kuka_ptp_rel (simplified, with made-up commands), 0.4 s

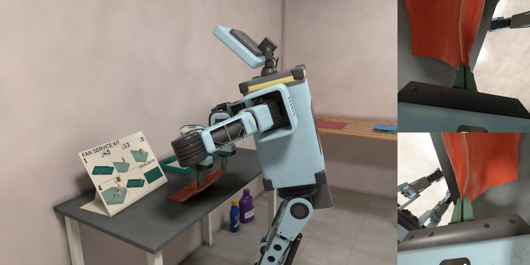R joints 86 9 -95 121 71 -93 37, 255 18 104, 0 -1 -100, 97 -26 1, 2. L joints 85 55 -92 134 70 -86 -25, 308 212 102, 0 1 -100, -96 27 0, 2. Torso joints 493. Base. Camera -130 1405 635, 33 -91 -24, -94 -33 -4

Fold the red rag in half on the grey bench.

R: PTP_REL {A1 0.25, A2 0.75, A3 0.31, A4 -1.97, A5 0.24, A6 0.70, A7 -2.66}
R: GRIP(0.0)
L: PTP_REL {A1 0.26, A2 -0.80, A3 0.41, A4 -2.67, A5 0.72, A6 0.29, A7 -1.89}
L: GRIP(0.0)
